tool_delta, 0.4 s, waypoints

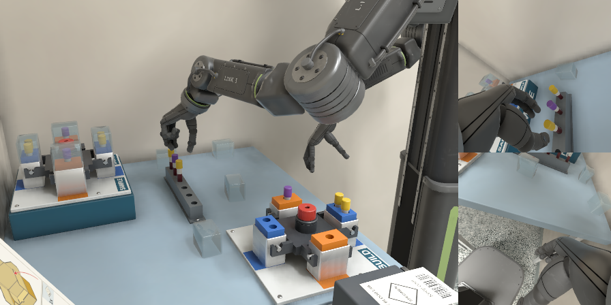R 271 449 1083, 38 90 -22, -92 39 0, 81, tips 13 -10 103, 18 89 104, 3 90 105, -11 90 102, -24 88 86. L -111 342 924, 1 100 1, 87 0 -49, 32, tips 13 -17 104, 20 -61 106, 5 -61 106, -8 -34 56, -18 -33 49. Base. Camera 1287, 0 36 93, 100 0 0

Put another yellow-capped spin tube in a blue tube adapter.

R500499500499500500500t500500500 L500490511500499489500t500500500m501501500r500499498l500500499 B500500500
